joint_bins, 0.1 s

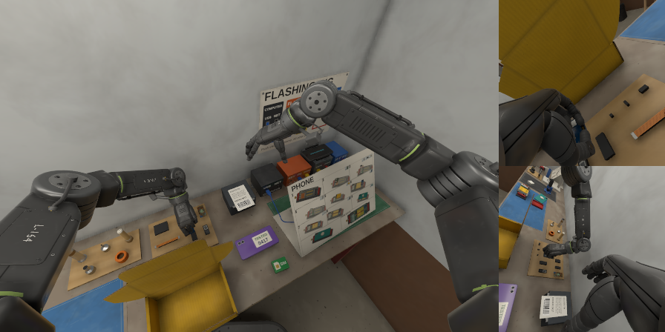R joints 77 38 -67 99 96 -71 -23, 508 -57 1143, 0 0 -100, 17 99 0, 81, tips 13 -10 103, 18 89 104, 3 90 105, -11 90 102, -24 88 86. L joints 74 30 -121 59 -50 76 40, 448 222 845, -3 -1 -100, 91 42 -3, 4, tips 15 -27 90, 16 -49 91, 5 -37 54, -9 -35 48, -18 -35 44. Torso joints 835. Base. Camera 135 -1 1506, 69 -1 -72, -2 -100 0

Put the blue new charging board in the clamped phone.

128 128 128 128 128 128 128 255 128 128 128 128 128 128 128 128 128 128 128 128 128 128 128 130 130 128 131 128 128 130 1 128 128 128 128 128 128 128 128 128 128 128 128 128 128 128 128 128 128 128
